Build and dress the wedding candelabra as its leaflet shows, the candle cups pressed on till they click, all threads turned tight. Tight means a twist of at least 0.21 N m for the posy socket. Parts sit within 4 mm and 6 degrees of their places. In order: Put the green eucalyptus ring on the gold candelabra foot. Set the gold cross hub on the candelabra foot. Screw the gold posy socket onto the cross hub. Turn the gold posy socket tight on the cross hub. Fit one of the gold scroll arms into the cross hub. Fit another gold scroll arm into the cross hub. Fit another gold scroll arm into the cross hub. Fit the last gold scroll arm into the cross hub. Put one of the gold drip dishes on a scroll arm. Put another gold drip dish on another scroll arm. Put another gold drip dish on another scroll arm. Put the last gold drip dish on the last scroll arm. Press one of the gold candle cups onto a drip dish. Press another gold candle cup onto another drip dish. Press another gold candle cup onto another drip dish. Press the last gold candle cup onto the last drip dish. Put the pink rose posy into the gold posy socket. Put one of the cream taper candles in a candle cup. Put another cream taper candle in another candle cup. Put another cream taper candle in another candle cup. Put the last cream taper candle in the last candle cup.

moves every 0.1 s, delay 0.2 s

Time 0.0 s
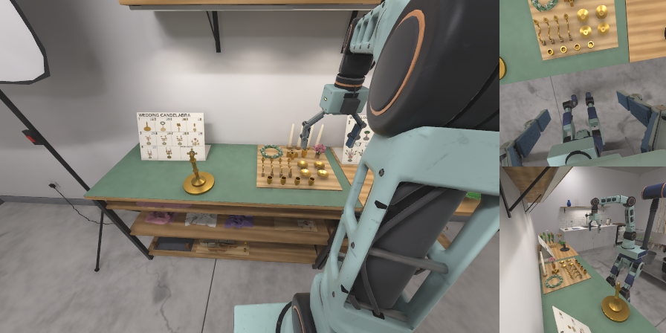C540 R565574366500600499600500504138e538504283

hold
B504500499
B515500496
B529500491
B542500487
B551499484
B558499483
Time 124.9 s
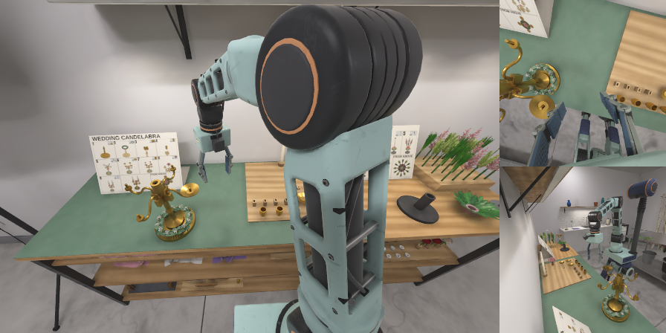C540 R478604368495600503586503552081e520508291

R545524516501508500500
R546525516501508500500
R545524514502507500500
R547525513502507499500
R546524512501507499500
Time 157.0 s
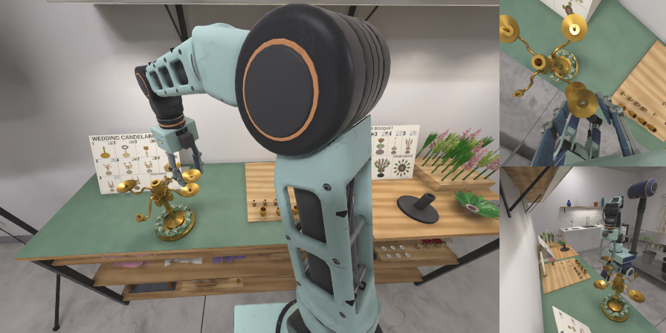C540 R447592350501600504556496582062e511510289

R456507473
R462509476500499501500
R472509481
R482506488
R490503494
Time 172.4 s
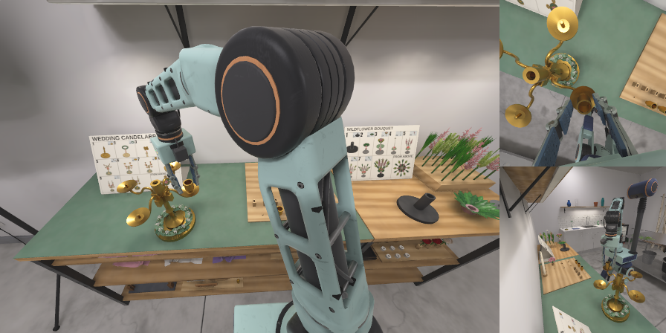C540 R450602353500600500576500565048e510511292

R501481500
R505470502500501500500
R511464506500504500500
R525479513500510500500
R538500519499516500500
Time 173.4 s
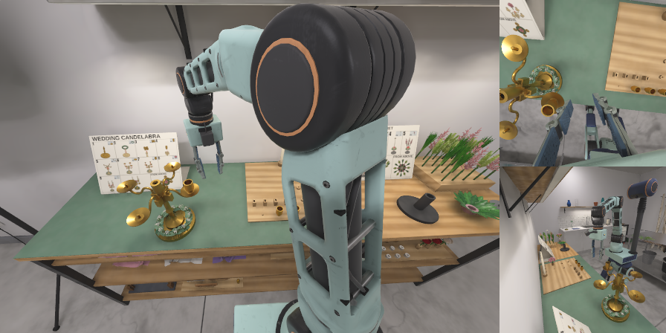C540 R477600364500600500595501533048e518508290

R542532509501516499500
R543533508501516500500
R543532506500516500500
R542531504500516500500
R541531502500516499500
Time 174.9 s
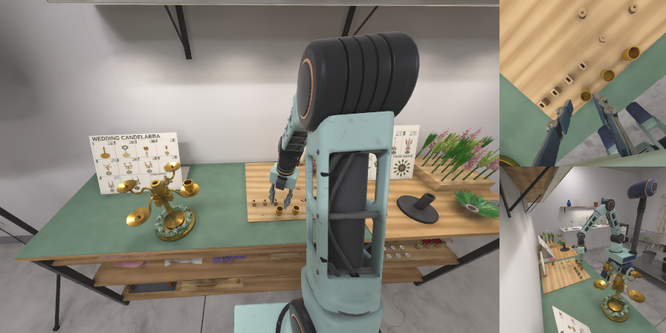C540 R537645365500600500589500455048e529512303

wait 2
R500500500
hold
R500501500
R499507500
R499514501500501500500
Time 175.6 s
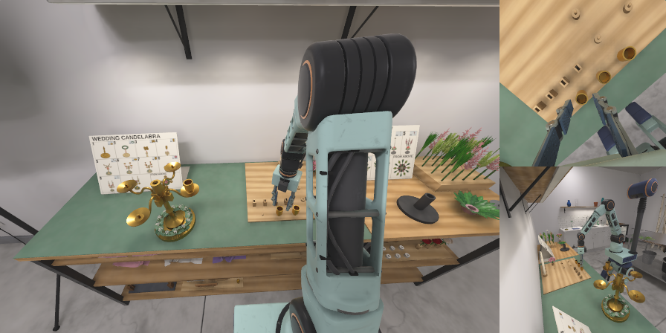C540 R538646365500600500589500455048e529513304

R499519501
R499520500
R500518500
R500514500
R500507499
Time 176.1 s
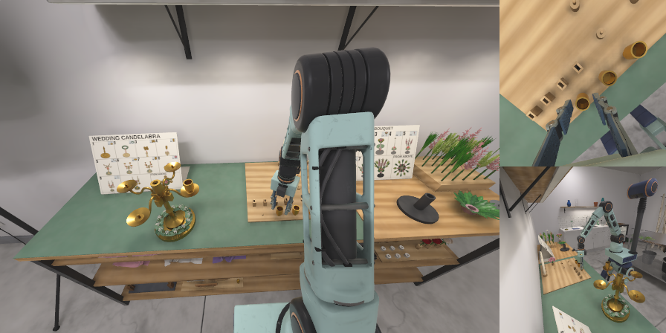C540 R537655365501600500589499454048e529517310

hold
R500500500
hold
hold
hold
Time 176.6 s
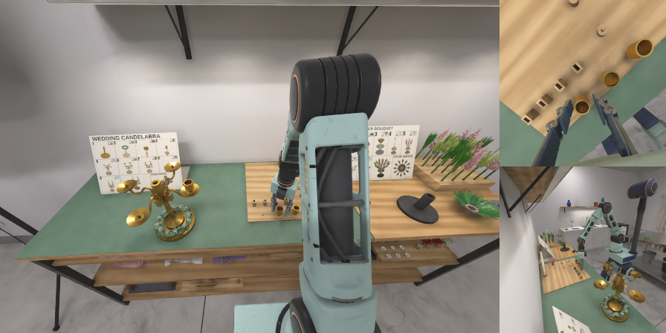C540 R537657365500600500589500454048e529517312

R500500500500500500470
hold
hold
hold
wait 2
R499495500
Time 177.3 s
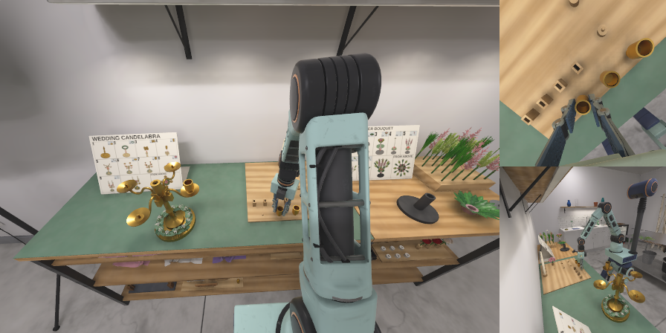C540 R537657365500600500589500454030e529517312

R498486500500499500500
R490477504500496500500
R475472509500491500500
R463470512500486500500
R457470513500483499500
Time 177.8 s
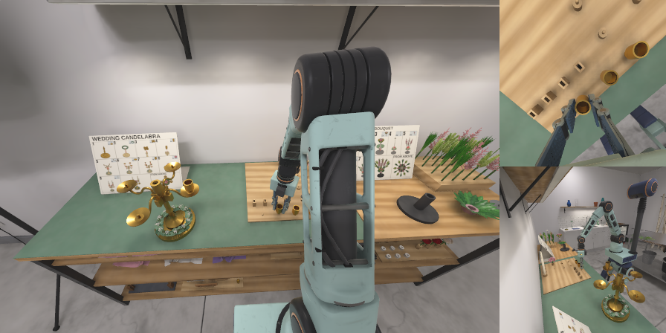C540 R534649366500600500591500458030e527514306

R454470513500482499500
R453471511500482500500
R454472509500482500500
R453471508500482500500
R452471507500481500500
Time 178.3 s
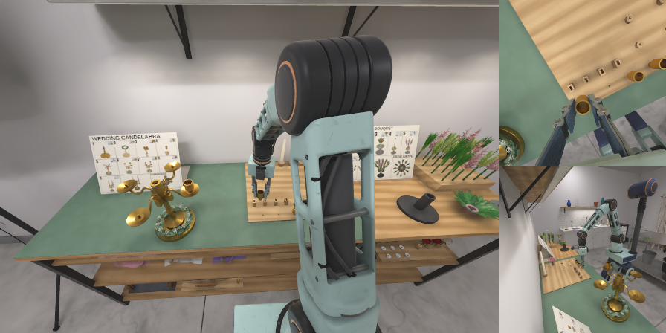C540 R508632373502600500600498492030e521512301

R453472505501481500500
R455472503501481500500
R455471501500481500500
R454471500500481500500
R455472498501481500500
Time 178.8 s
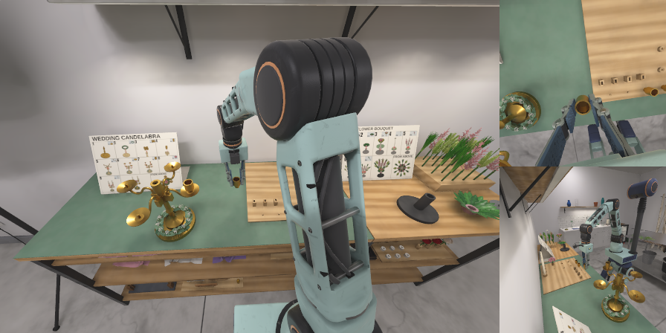C540 R485617376502600502597498525030e516513301

R457472496501481500500
R458472494500481500500
R456473490500481501500
R454474484500482501500
R455478477501483500500
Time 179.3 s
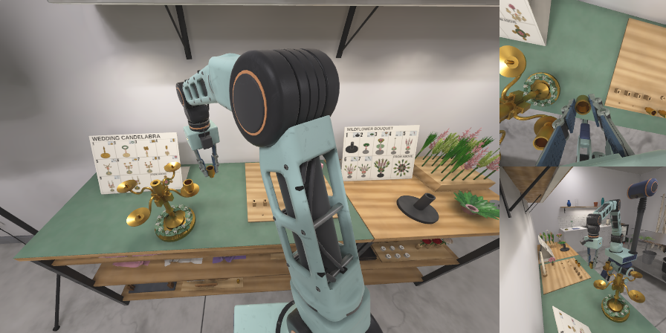C540 R461602374502600503582497558030e509516301

R457482472501484500500
R459487466500486500500
R463492461500489500500
R466498456500491500500
R469502454500493501500
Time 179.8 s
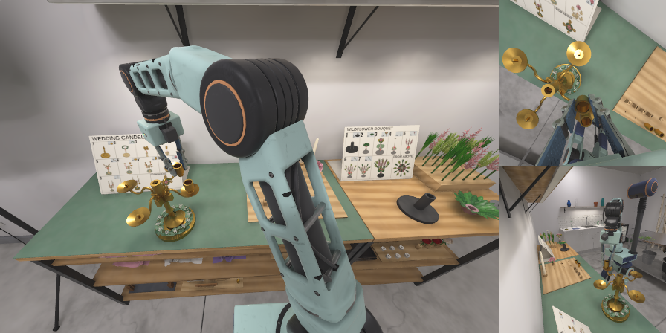C540 R435591356501600504560496580030e502516297

R473505454500495501500e493495481
R479507456
R484507463499499500500
R490505475499499500500
R494503485
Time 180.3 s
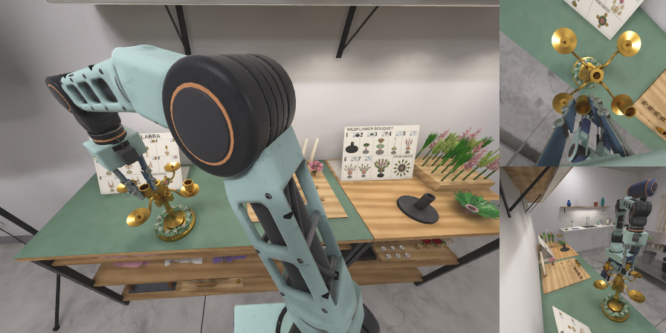C540 R422594333500600505553496585030e499514289

R497502492
R498501497
hold
hold
hold
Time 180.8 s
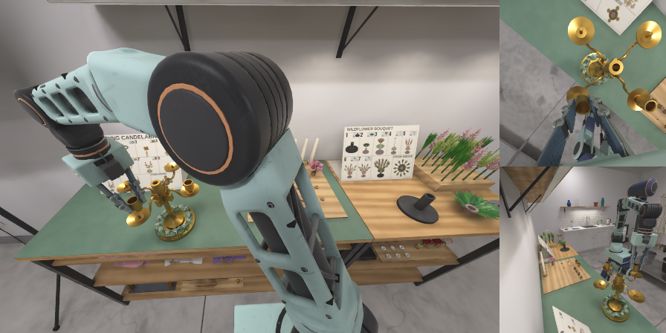C540 R420595329500600504553496585030e498514287

R498503495501500500500
R496507491501500499500
R497509492501500499500
R499511497
R500511500
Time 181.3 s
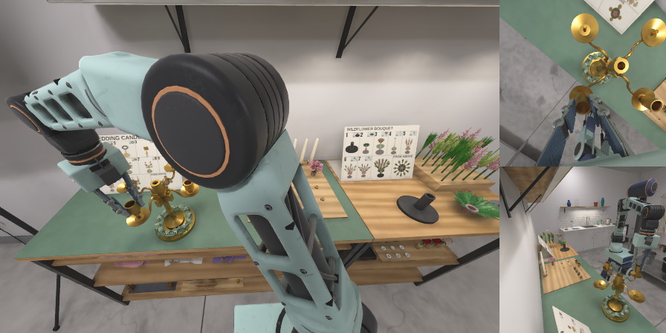C540 R419599326501600506553495585030e497514286

R500509500
R500505500
hold
hold
R500503500
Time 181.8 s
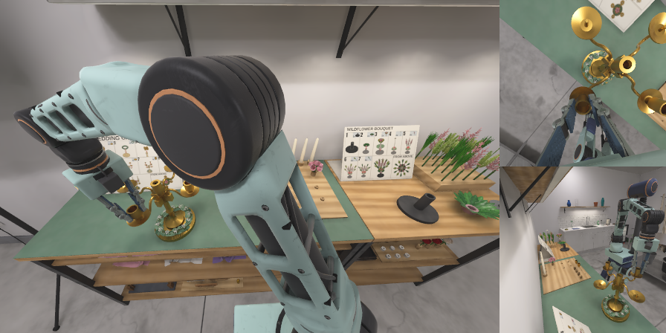C540 R419602326501600506553495585030e497514287

R500507500
R500509500
R500512501
R500513501
R500514501
hold
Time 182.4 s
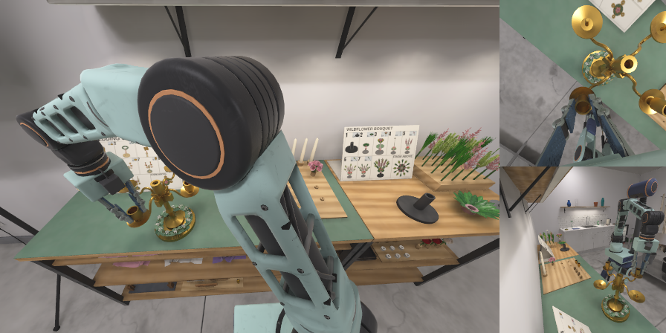C540 R418603326500600506553495585030e496515287

hold
R500508501
R501502501
R501499502498500499500
R500497503496500500500
hold
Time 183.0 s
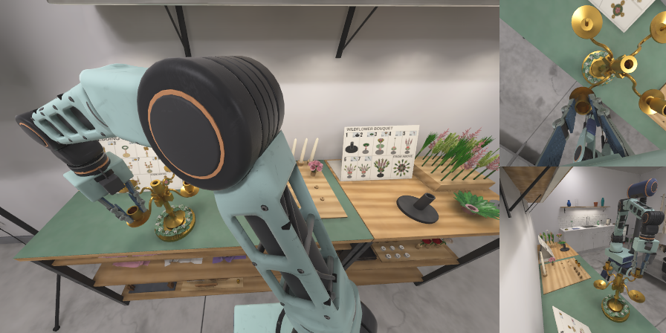C540 R419603326500600506553495585030e497515287

R500499501499500500500
hold
hold
R500500500500500500518
hold
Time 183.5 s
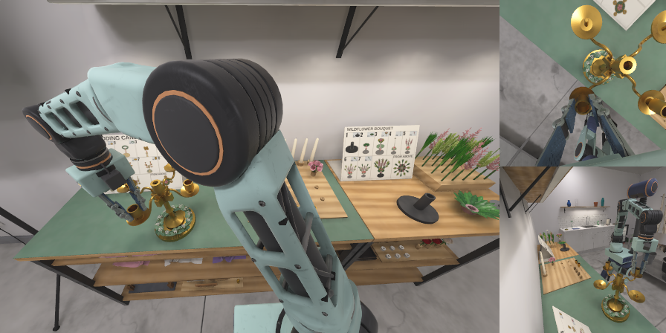C540 R419602326500600502553498585030e497515288

hold
hold
hold
hold
R500495500
R500486500
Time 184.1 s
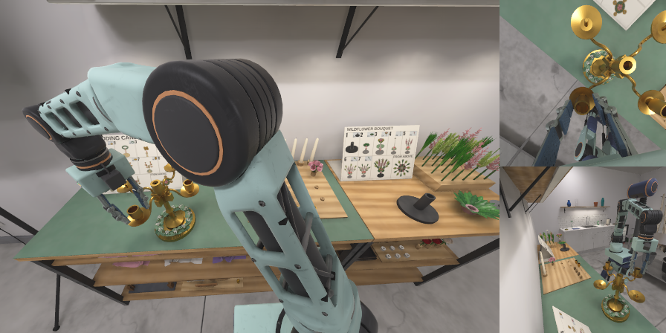C540 R419602326500600502553498585048e497515288

R503476504500502500500
R509469510500505500500
R517471520500510501500
R525481530500515501500
R531492535500517500500
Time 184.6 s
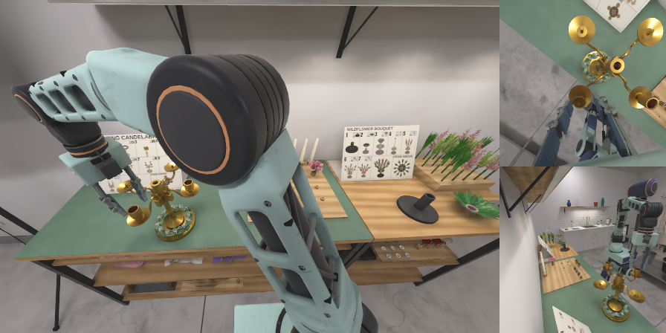C540 R423589331500600502559498580048e500513288

R532498535500518500500
R533500533501519501500
R533501531501519501500
R534502529501518500500
R534504528501518500500
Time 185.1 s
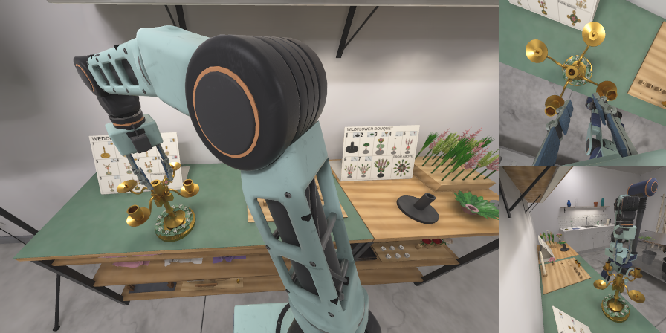C540 R440587349499600503583499555048e507511290

R535504527501519500500
R535504524501518500500
R536504522501518500500
R536504521502519500500
R536504519502518500500
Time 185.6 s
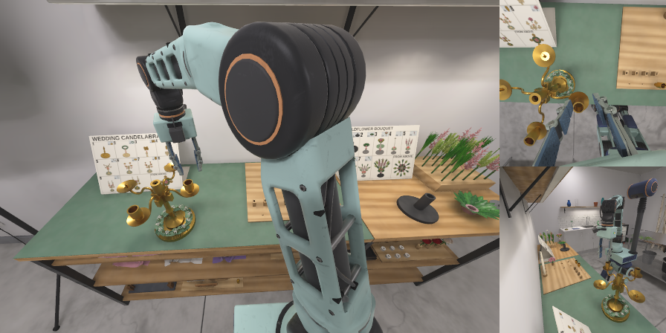C540 R459589363500600505597499524048e513510291

R538504518501518500500
R538504516501519500500
R538504514501519500500
R540505513501519500500
R541506512501518500500
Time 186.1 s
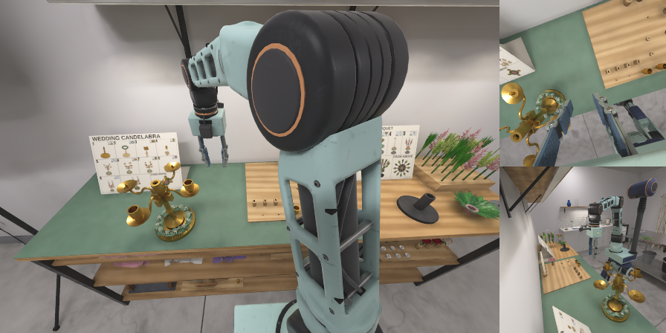C540 R480592372501600507599499488048e518508290

R543509509501518499500
R546514507502518499500
R547519504501516499500
R549523502501515499500
R546526499501513500500
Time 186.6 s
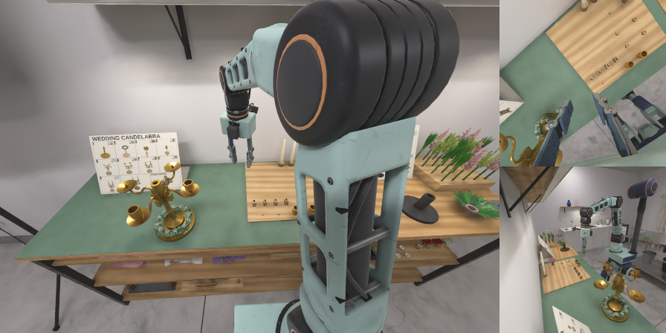C540 R501597377504600508591500459048e523507289

R544529496501511500500
R543531495501509499500
R542534494500508499500
R540535492500507499500
R537536491501505499500
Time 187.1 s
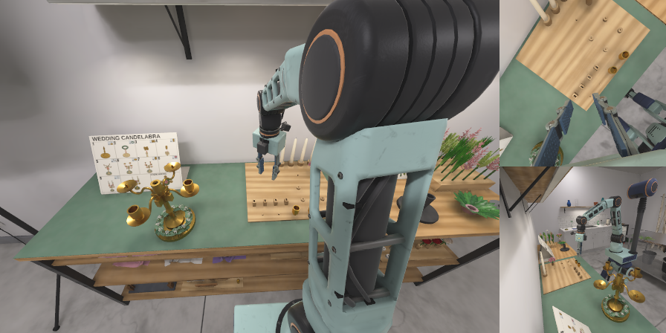C540 R526613375506600508580500440048e527507290

R537537489501504500500
R536539489500503500500
R533537490500502499500
R529534489500501499500
R524528490
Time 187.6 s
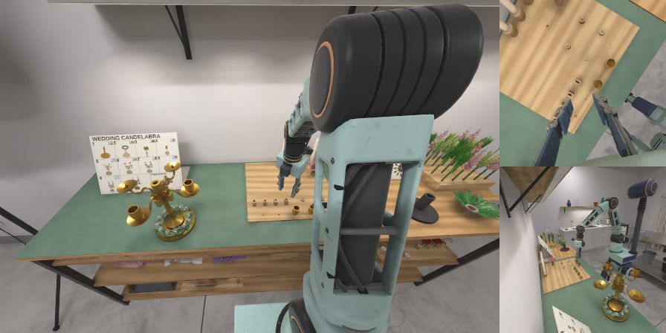C540 R548635369507599507574500433048e531509297

R516519493
R509511496
R504506498
R503503499
hold
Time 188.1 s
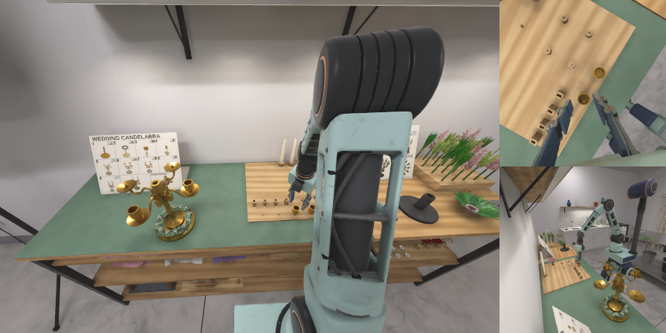C540 R556645366507599508574500433048e533512302

R500500500
hold
hold
R499507500
R499515501
R499520501
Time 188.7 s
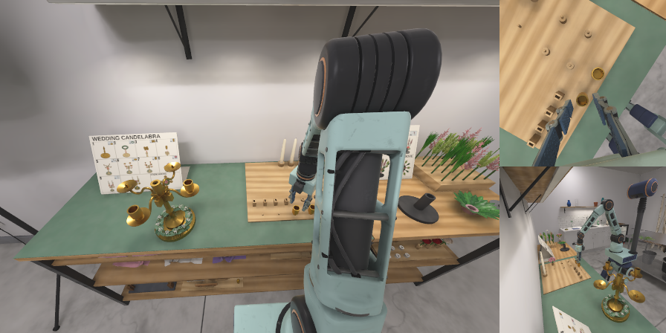C540 R556646366507599508574500433048e533512304

R499519500
R499517500
R500514500
R500508500
hold
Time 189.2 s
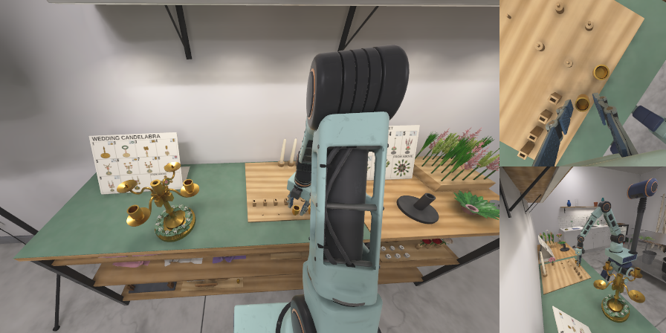C540 R556655366507599507574500433048e534516310

hold
R500500500500500500470
hold
hold
hold
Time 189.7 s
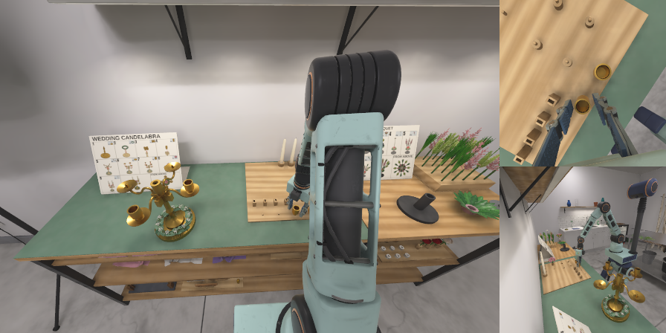C540 R556657366507599507574500433035e534517311

hold
hold
R500498500
R500491500
R496482501500499500500
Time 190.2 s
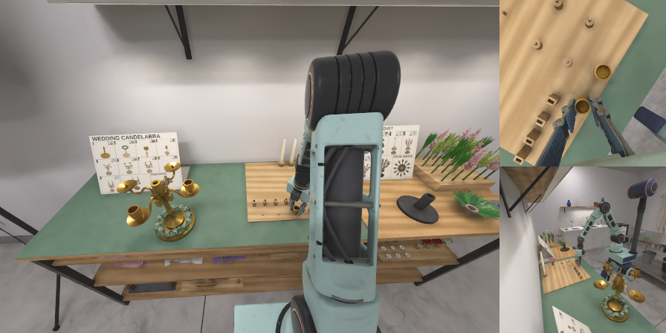C540 R556657366507599507574500433029e534516311

R482475503500495500500
R467473506500490500500
R457473508500486500500
R453475508500485501500
R452476508500485501500
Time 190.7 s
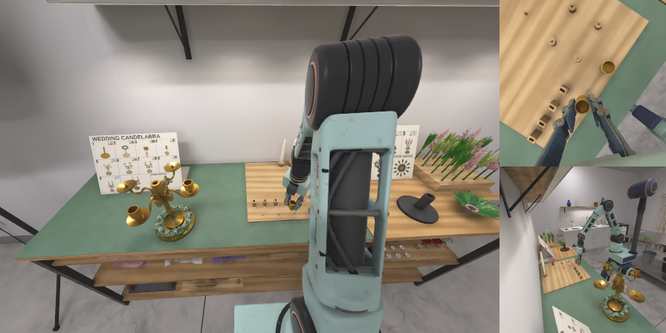C540 R546646368507599509581500441029e530511301

R451477508500484501500
R451478508499484501500
R450477508500484501500
R450477508500484501500
R452478508500484501500
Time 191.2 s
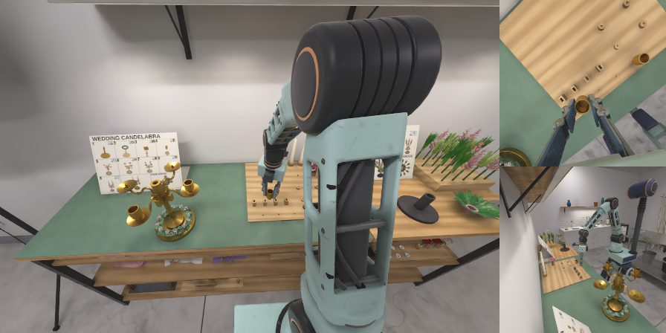C540 R517631372502599510596501470029e525509296

R452478509500485501500
R452479508500485501500
R451479507500484501500
R451478508500484501500
R451477508499484501500
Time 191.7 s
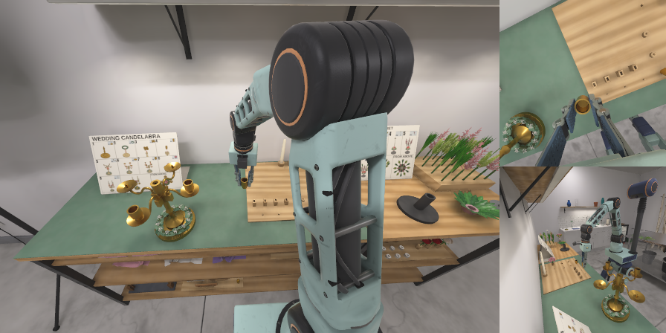C540 R493620376499600510600501497029e519511297

R451478508499484501500e483509510
R452478508500485501500
R451477508500485501500
R451478508500484501500
R451479508500484501500
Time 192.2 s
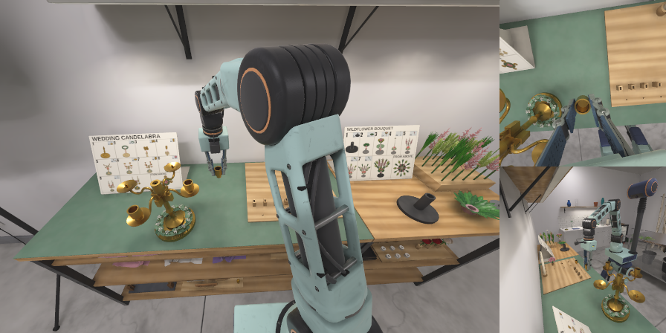C540 R466608381496600508596502526029e510516303

R450479508500484501500
R451481509500484501500
R454484509500485501500
R459488507501487501500
R469494505501490501500
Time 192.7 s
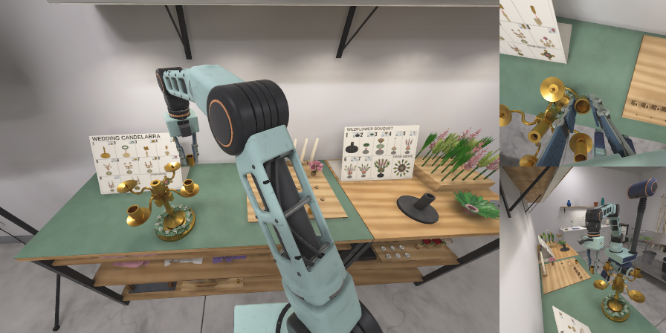C540 R437596386493600504583503556029e497530314

R481499503500494501500
R490502503500497501500
R496503502500499500500
hold
R500501500
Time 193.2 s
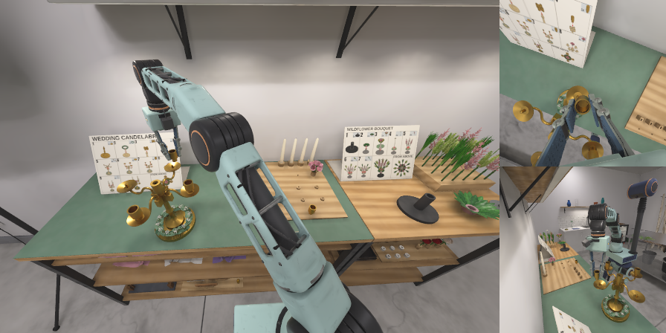C540 R427595387492600504576504565029e489540319

hold
hold
R495504497
R491508494500500499500
R492510495
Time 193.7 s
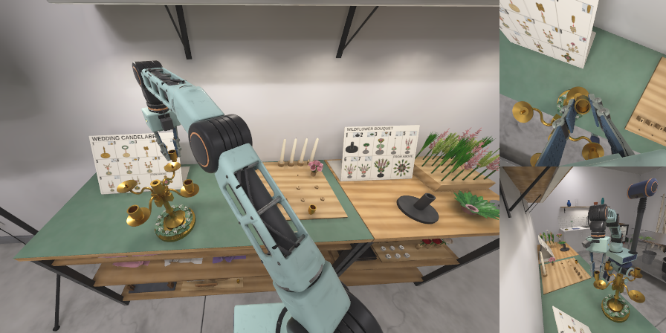C540 R426596387492600504576504565029e489541319

R495511497500500499500
R499511499
R500510500
R500506500
hold
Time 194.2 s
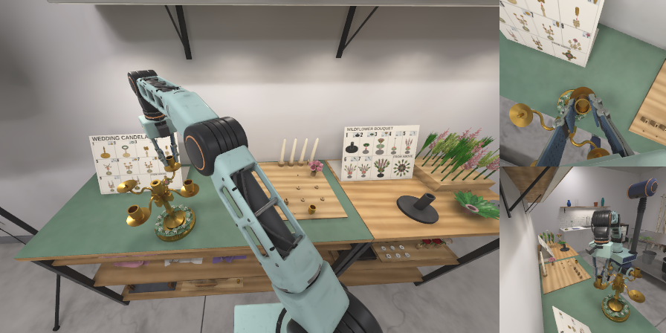C540 R424602385493600504576503565029e488541318

hold
R500503500
R500507500
R500510500
R500512500
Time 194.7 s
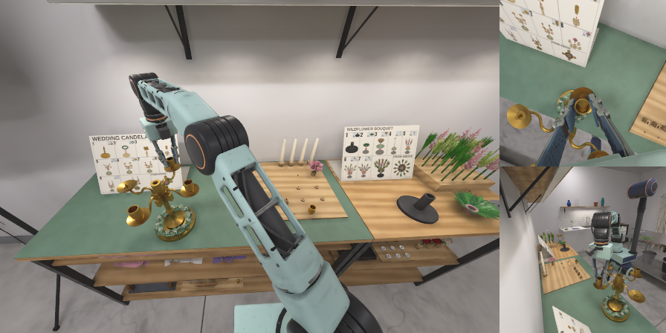C540 R424603385493600504576503565029e488540318

R500514500
R500515499
hold
R499513500
R499508500
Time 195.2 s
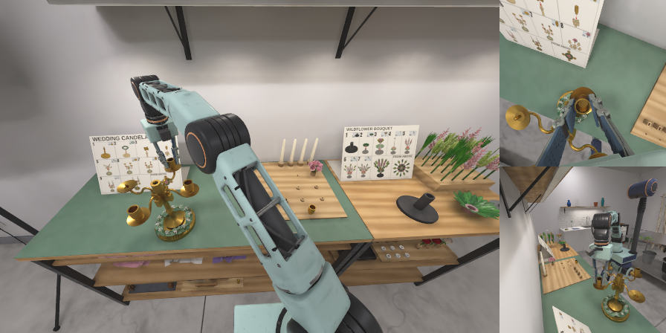C540 R424603386492600505576503565029e488539318

R499503500
R500500499500500499500
R500497498502500499500
R500497498502500499500
hold
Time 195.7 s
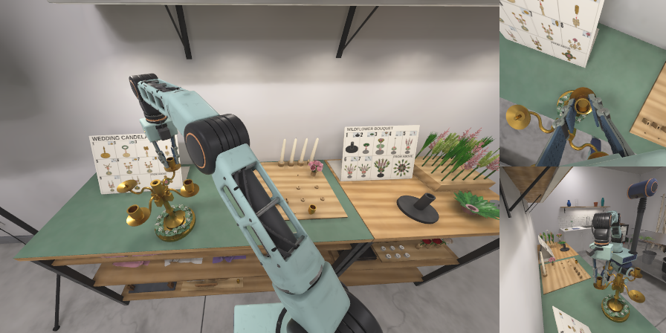C540 R424602385494600506576501565029e488539317

hold
R500499499500500500519
hold
hold
hold
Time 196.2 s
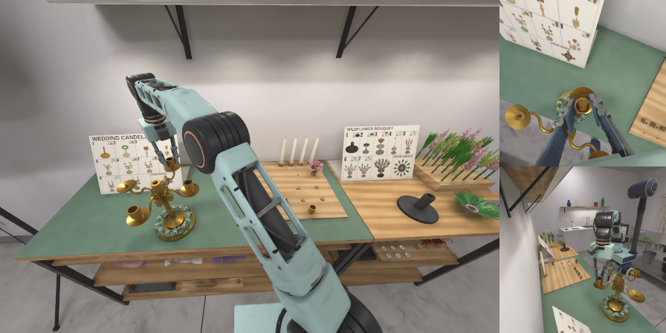C540 R424602385494600507576500565041e488538316

R500500500
R500491500
R502481500
R510474502500499500500
R522473504500498501500
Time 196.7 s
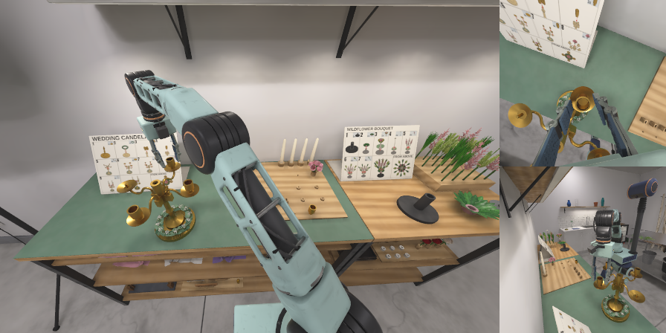C540 R425596385494600507576500565049e488538316

R537485506501497501500
R549501507501497501500
R553512506501496500500
R553516506501496500500
R551518504500497500500
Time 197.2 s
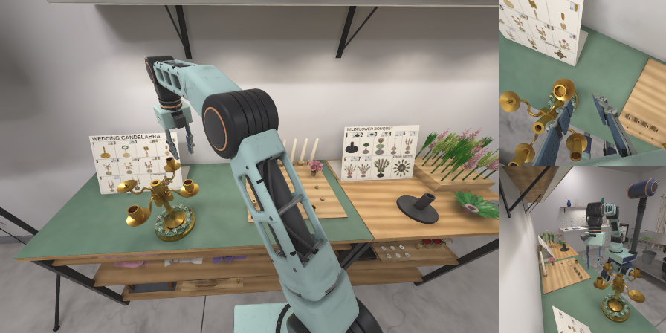C540 R445594388492599508573500569049e503525312

R552519503500497500500
R551519502501496500500
R551519501501496500500
R551520500501496500500
R551520499501497501500
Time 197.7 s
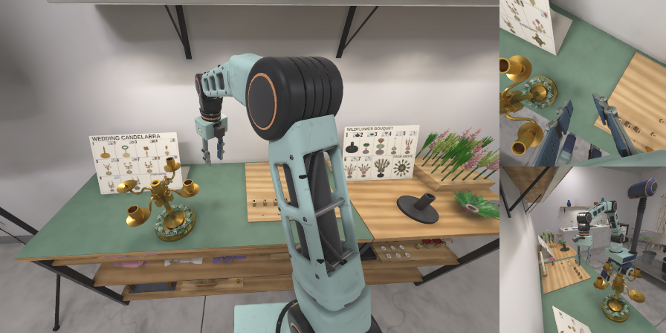C540 R473604389490599509567500574049e518516306

R551520497500497501500
R551520496500496500500
R551520496501496500500
R551520494501496500500
R552520492501497500500
